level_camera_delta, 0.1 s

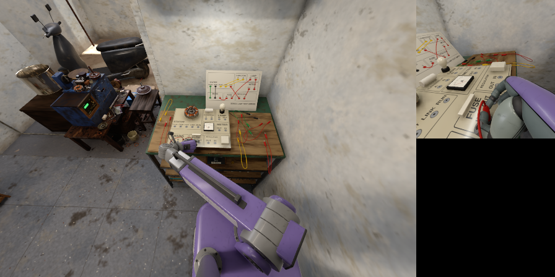R -102 744 515, 3 66 75, 100 0 -4, 0, tips 20 36 104, 19 56 102, 7 33 70, -8 28 64, -17 31 57. Base. Head 2 55. Camera 1666, 0 81 58, 100 0 0

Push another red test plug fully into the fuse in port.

R500507500500500500500t500519489i504484488m500500501r500500498l501500501 B500500500
